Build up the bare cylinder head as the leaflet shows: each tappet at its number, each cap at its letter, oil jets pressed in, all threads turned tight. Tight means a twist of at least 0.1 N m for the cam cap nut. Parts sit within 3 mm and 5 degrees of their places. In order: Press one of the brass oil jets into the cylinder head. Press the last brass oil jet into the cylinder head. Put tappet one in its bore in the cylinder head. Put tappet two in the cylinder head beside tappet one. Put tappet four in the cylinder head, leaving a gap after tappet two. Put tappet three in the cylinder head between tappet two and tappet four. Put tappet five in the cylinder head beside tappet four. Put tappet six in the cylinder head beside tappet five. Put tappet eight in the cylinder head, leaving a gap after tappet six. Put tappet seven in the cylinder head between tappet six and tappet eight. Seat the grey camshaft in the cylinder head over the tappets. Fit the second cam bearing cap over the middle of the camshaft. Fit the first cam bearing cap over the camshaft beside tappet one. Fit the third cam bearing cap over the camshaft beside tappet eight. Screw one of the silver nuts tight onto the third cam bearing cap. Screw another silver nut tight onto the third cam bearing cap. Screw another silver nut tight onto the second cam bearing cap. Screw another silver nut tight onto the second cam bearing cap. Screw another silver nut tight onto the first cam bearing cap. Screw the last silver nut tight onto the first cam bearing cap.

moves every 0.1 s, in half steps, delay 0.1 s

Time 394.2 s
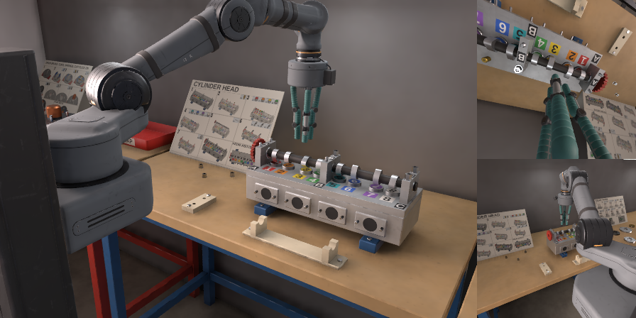C519 R544579528499600501415500448024e496502494

R393492579500434500500
R391494578500436500500e428492538
R394492575500436500500
R399510572500434500500
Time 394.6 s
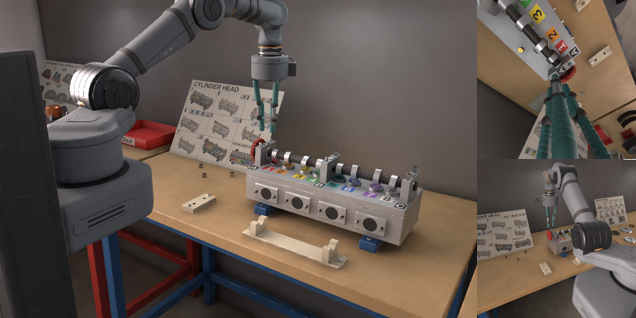C519 R521577544500600501449501414024e480497502

R409540567500434500500
R416570562499434502500
R422584557500436500500
R425592554500436500500
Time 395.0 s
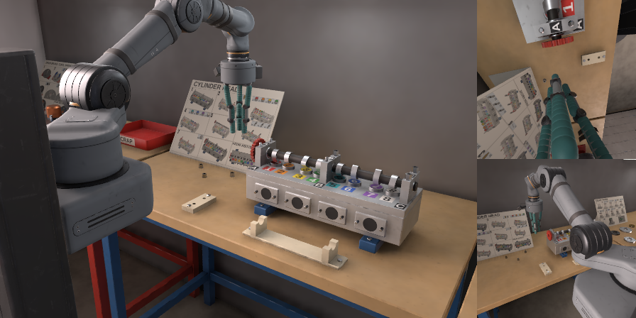C519 R500584559500600500497500400024e468500511

R425592554503434500500
R428594554503434500500
R429594555503436500500
R440584546503446500500
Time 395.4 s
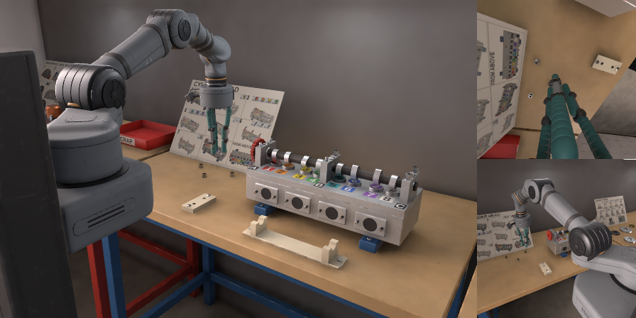C519 R484605570500600500545500411024e460511520

R460568532503464500500
R482544518503482500500
R494520508
R500504503502500501500
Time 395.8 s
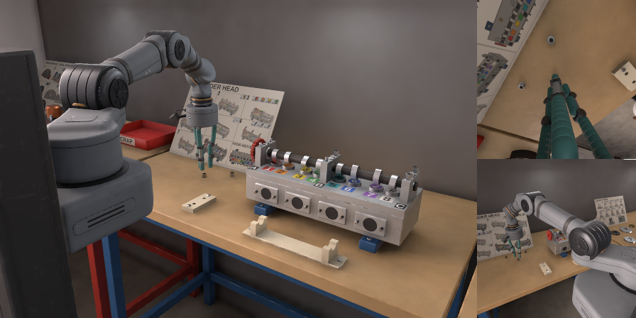C519 R474620577500600500570500428024e456522526

hold
hold
R503512500500498500500
R502524501
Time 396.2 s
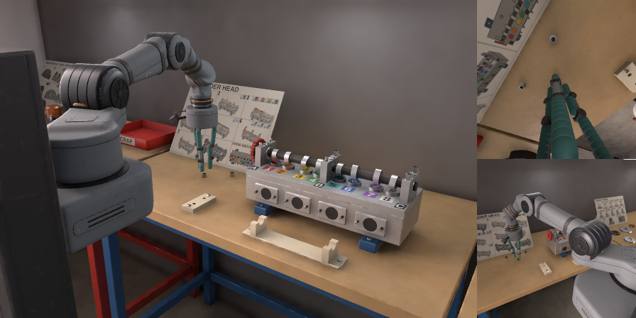C519 R474620577500600501570501428024e456523526

R502528501500498500500
R502526501500498500483
R502516501
R499506502502502501500
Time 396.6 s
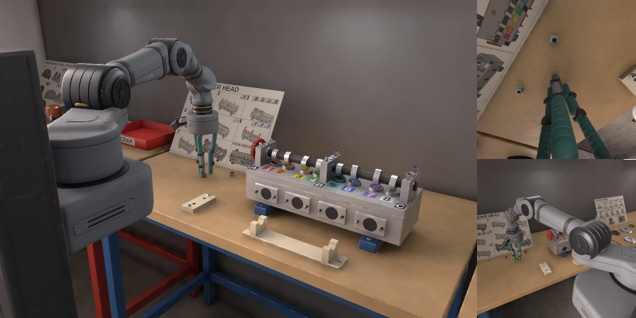C519 R474626577500600500571500430023e457527526

R499500502502504501500
R500500500500504500500
hold
hold
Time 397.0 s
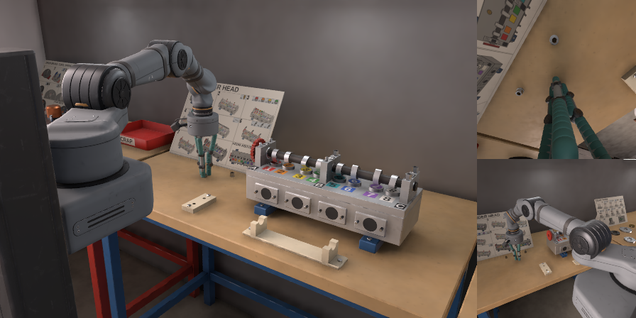C519 R474626577499600500570501428012e457528526

R500490500
R503476497500496500500
R520448480500480500500e503456484
R541422461500462500500e516426472
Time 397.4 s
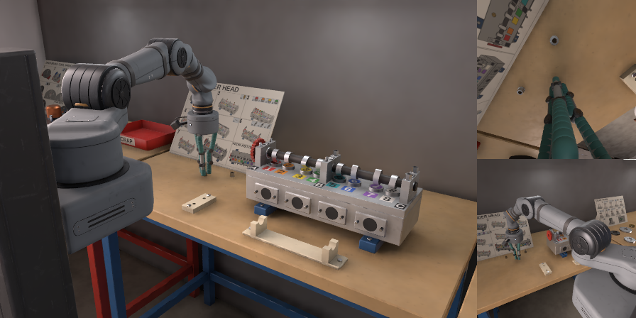C519 R474624577499600501570501429012e457525526

R554404449499448502500
R562398440497440500500
R567400437496440499500
R566402435496438499500
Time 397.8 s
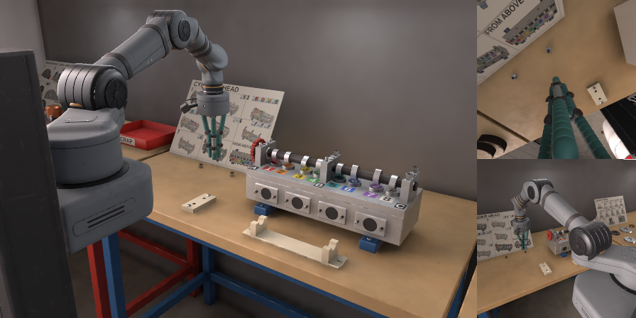C519 R485605568499600502591501458012e462507518

R570408433496436502500
R575416430496434502500
R583428424497432500500
R589442418497432500500
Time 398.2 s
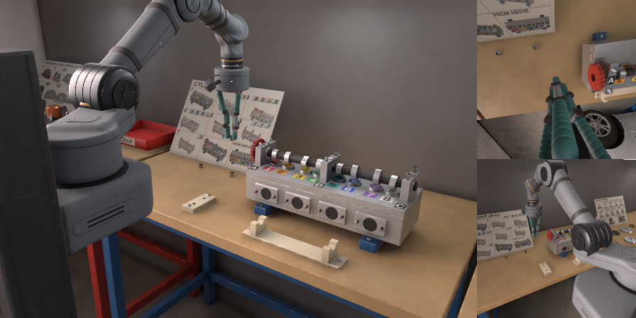C519 R500585554499600501600501505012e470492507

R594464412497434500500
R596484409499436502500
R598496410499438502500e562494453
R599500408497438500500e562500455
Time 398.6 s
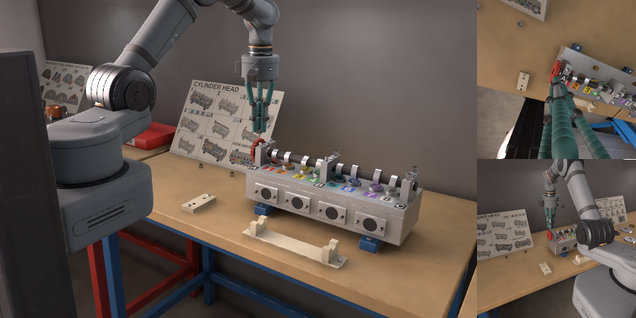C519 R520576536499600501586501552012e482484494

R598500410498438499500e565502455
R599500408500438500500
R599500408500438500500
R593502416500442500500
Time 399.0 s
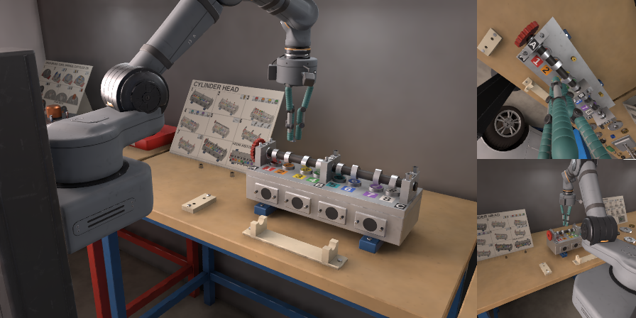C519 R541576516498600500553501585012e497485484

R570514436500456497500
R545524460500470497500
R518518482
R505504497500496500500
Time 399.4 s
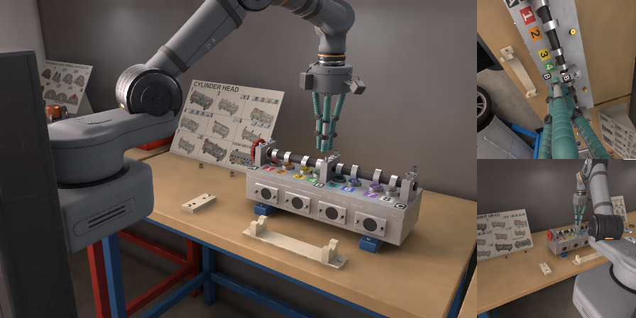C519 R557579502498600500522501598012e509487476

hold
R500500500
hold
R499504502
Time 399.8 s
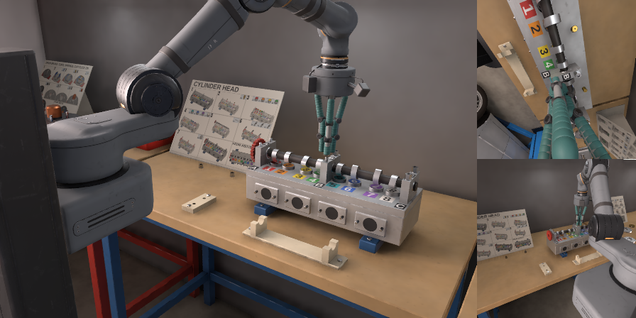C519 R558580502498600500520501598012e509488476

R500506500
R500508500501498498500
R500510500
R500510500
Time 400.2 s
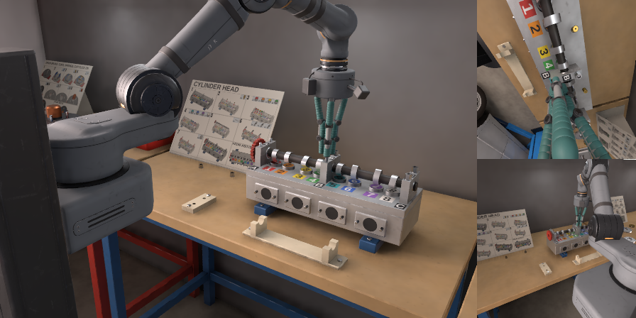C519 R558581502499600500519500598012e509488476

R500510500
hold
hold
R500502500500548500500
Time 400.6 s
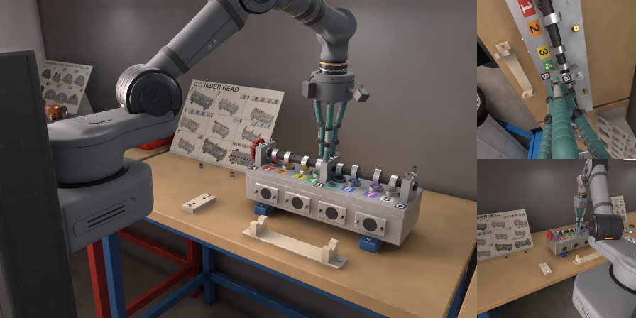C519 R558583502499600500519500598012e510488476

R500502500499598502500
R500502500499616502500
R500502500500618500500
R500502500500618500500e491514508
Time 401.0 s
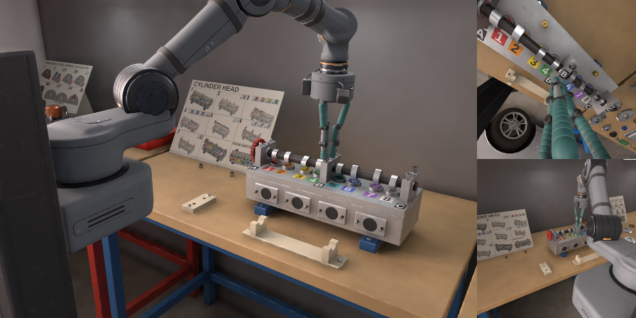C519 R558583502498600500577501564012e509490477

R500502500500616500500
R500502500498616499500
R500502500498616499500
R500502500500616500500
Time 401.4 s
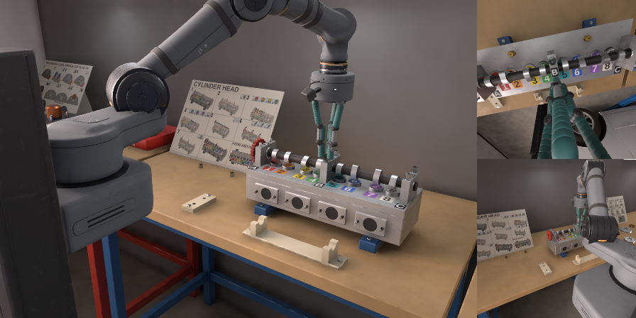C519 R558583502499600500598501482012e507492478

R500502500500618500500
R500502500500618500500
R500502500500616500500e493518505
R500502500500616500500
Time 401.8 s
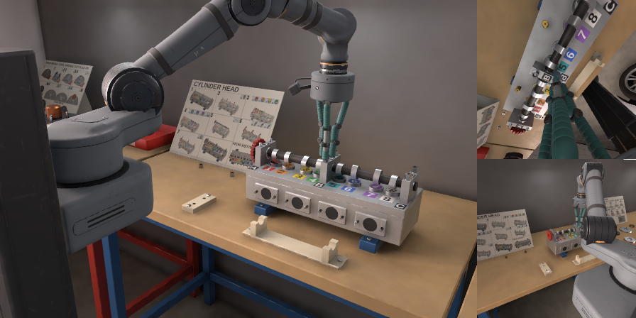C519 R558583502499600500549501413012e507494479

R500502500498616499500
R500502500498616499500
R500502500500616500500
R500502500500616500500
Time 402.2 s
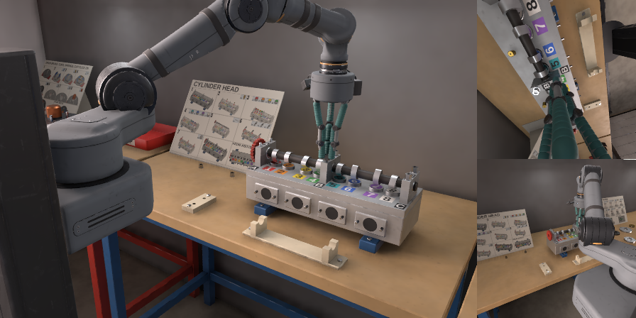C519 R558583502499600500464500407012e505497480

R500502500500616500500e497518503
R500502500498618499500
R500502500497618500500
R500502500500616500500
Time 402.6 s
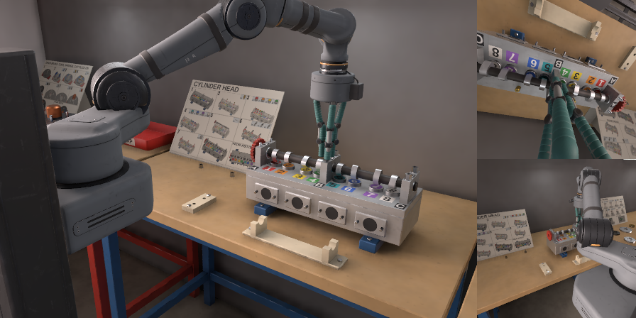C519 R558583502499600500405499468012e505501480

R498502499500616500500e496522502
R498502499498616499500
R498502499497616500500
R498502499499616502500
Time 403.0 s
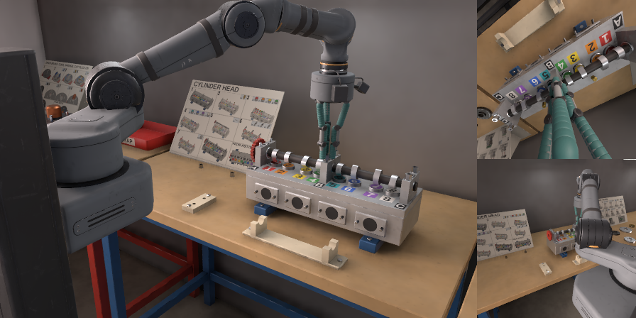C519 R558583502499600500415499552012e504505481

R498502499500608500510
R498502499500570500507
R498502499499520502500
R502498501499458502500
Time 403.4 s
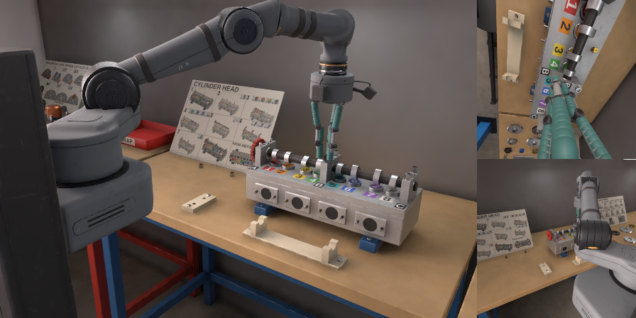C519 R558583502499600501462499593019e503508481

R502498501500410500500
R500500500500388500500e500486500
R500500500502384501500
R502500501502382501500
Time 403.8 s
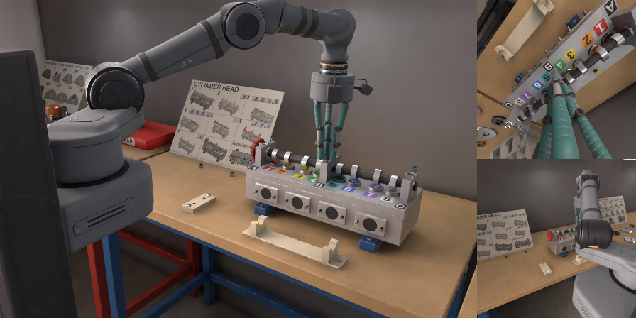C519 R558583502498600500414499550019e504505481

R502500501503384500500
R500498500503384500500
R498498499500384500500e498488499
R500500500500384500500
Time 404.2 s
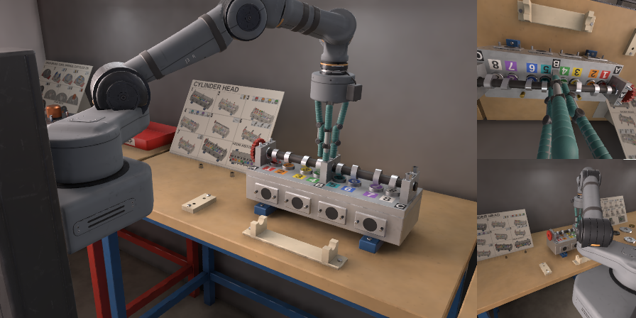C519 R558583502498600500406499466019e505501481

R500502500502384501500
R501500498502384501500
R501500498502384501500
R499500502502384501500
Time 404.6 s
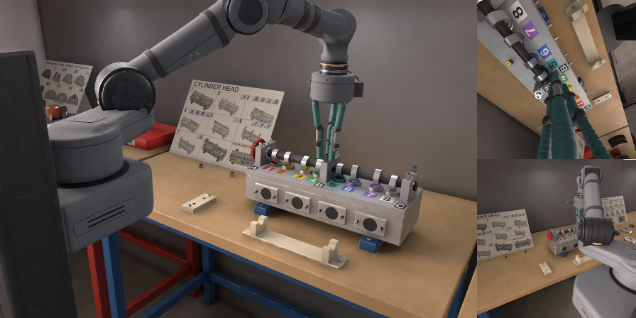C519 R558583502498600500466499406019e505498480

R499500502502384501500
R500500500502386501500e503492497
R501500498502386501500
R500500500500384500500
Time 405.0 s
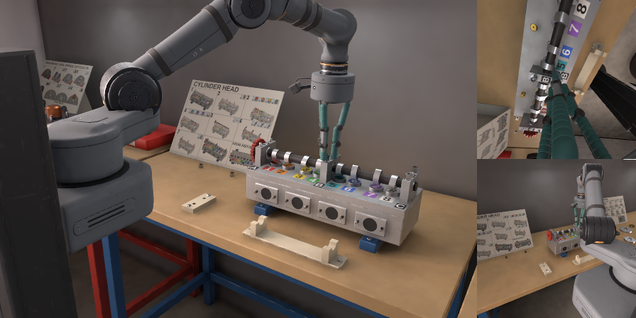C519 R558583502498600500550501413019e506495479

R500500500500384500500
R500500500502384501500
R500500500502386501500
R500500500502386501500
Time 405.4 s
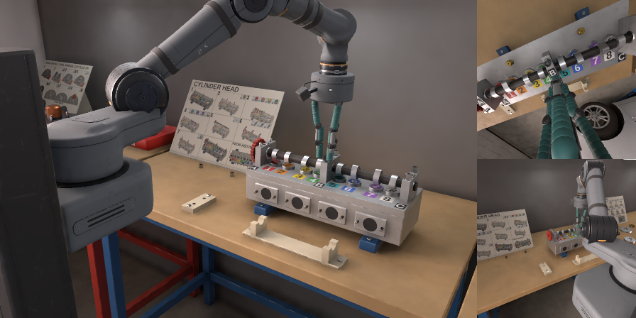C519 R558583502499600500599501483019e508492479

R500500500502384501500e504496495
R500500500502382501500
R499498502500392500500
R500498500500434500500
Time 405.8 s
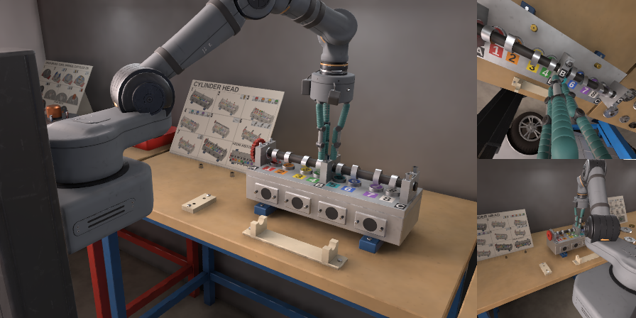C519 R558583502498600500576501564019e509491477

R501500498500478500500
hold
hold
R499500502500502500487
R500500500500512500500
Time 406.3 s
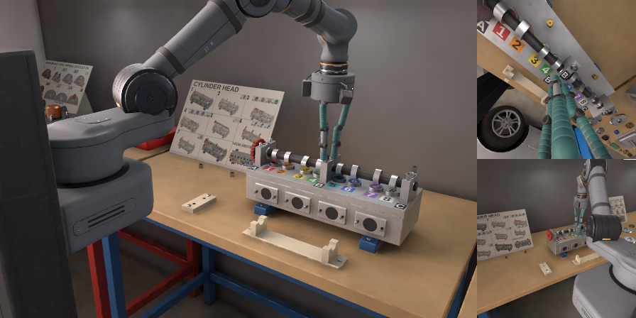C519 R558583502499600500563501578019e509490477

R500500500500552500500
R500500500500592500500
R500500500500612500500
R500500500500616500500
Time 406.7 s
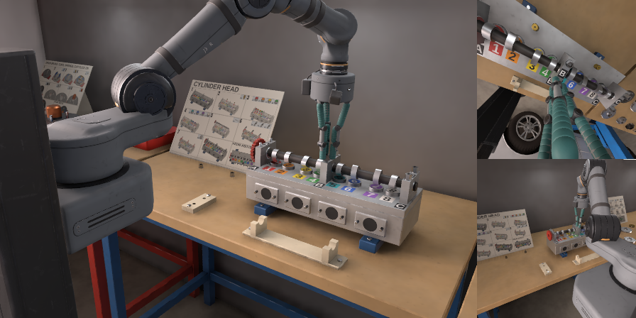C519 R558583502498600500587501550012e509491477

R500500500498616499500
R500500500498614499500
R500500500500614500500e492518506
R500500500500614500500
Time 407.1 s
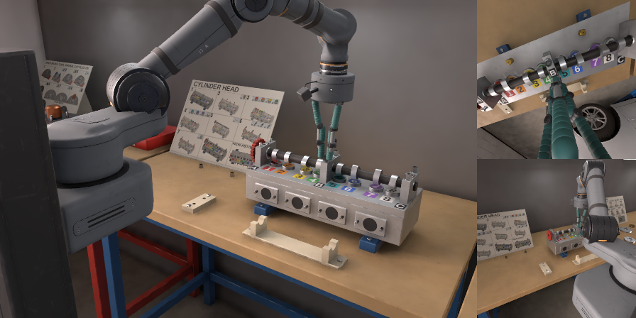C519 R558583502499600500594501466012e508492478

R500500500498614499500
R500500500498614499500
R500500500500616500500
R500500500500616500500
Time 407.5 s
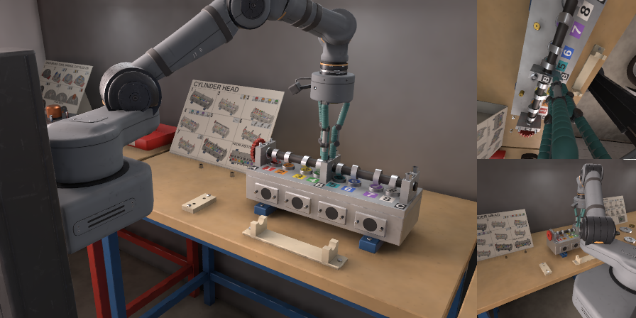C519 R558583502498600500536501407012e506496480

R500500500498614499500
R500500500498614499500
R500500500498614499500
R500500500498614499500e493520505
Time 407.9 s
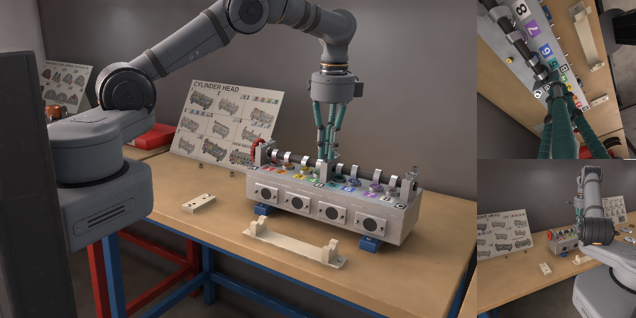C519 R558583502498600500452500413012e506498480

R500500500498616499500
R498500499498616499500
R498500499500616500500
R498500499500614500500
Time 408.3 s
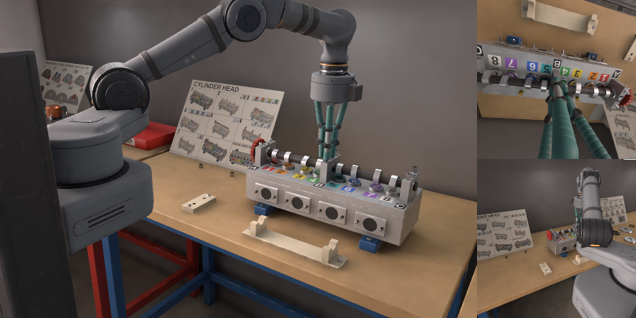C519 R558583502499600500402499480012e505502481

R498500499497616500500
R498500499497614500500e500526506
R498500499500616500500
R498500499498608499510
